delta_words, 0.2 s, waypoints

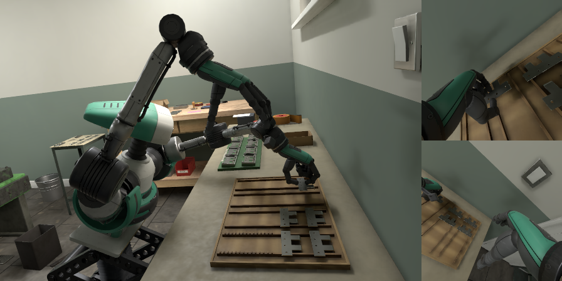R 39 130 626, -1 100 0, 99 1 -17, 96, tips 15 -12 123, 21 106 124, 4 106 125, -13 107 122, -28 104 102. L 235 406 886, 0 100 -1, -98 0 20, 8, tips 18 -30 107, 18 -62 108, 6 -44 67, -9 -40 60, -21 -39 54. Base. Camera 1304, -3 25 97, 99 13 0

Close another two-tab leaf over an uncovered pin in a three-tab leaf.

R left 1 away 1 tipright 1 L left 10 up 10 away 50 tipaway 0 close 8t500498499i500503498m500500498r499499499l500499498 B500500500
